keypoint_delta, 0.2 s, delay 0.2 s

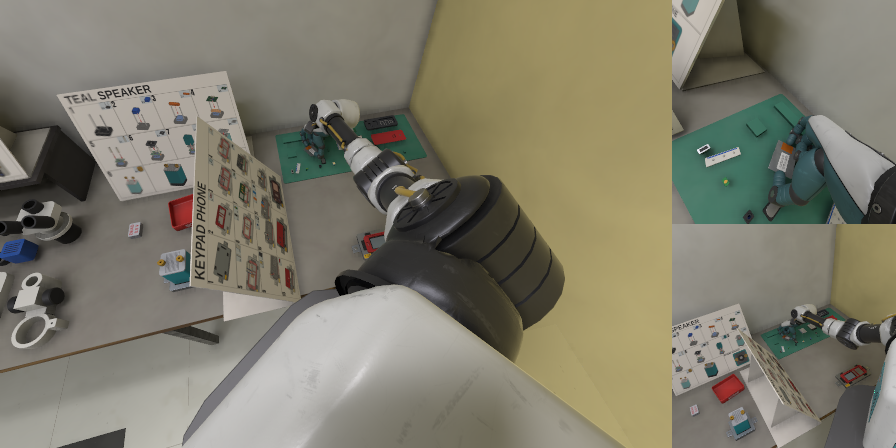R -87 677 677, -17 98 -14, -61 1 79, 26, tips 16 18 107, 17 75 108, 6 44 68, -10 40 61, -21 40 55. Base. Head -50 60. Camera 684, 0 87 50, 100 0 0

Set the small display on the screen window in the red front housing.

R513483478485500516508500497t500503499i500496499m500501498r500501498l500501499 B500500500 E500500
